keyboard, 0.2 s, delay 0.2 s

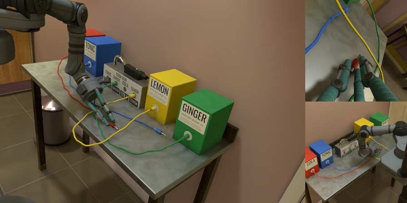R -89 584 868, 65 47 -59, 35 -88 -32, 20. Camera 605, 7 47 88, 99 -15 0

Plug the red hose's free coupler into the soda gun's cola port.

> x10
